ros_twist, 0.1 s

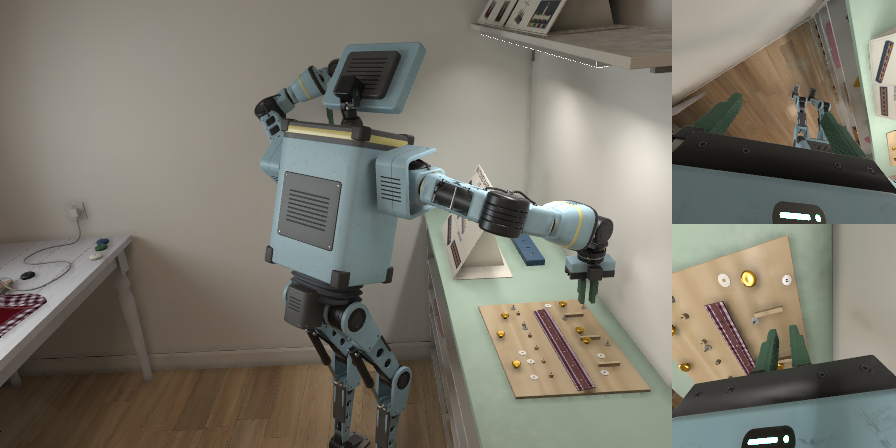R 224 -680 876, 0 0 -100, 66 -75 0, 16. L 380 338 1248, 0 0 -100, 0 -100 0, 110. Base. Camera -1104 -1127 1670, 64 67 -37, 69 -71 -10

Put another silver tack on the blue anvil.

right_twist: {linear: {x: -0.162, y: -0.172, z: -0.019}, angular: {x: 0.03, y: 0.02, z: 0.01}}
right_gripper: {position: 0.016}
left_twist: {linear: {x: 0.000, y: 0.000, z: 0.000}, angular: {x: 0.00, y: 0.00, z: 0.00}}
left_gripper: {position: 0.110}
cmd_vel: {linear: {x: 0.000, y: 0.000}, angular: {z: 0.00}}
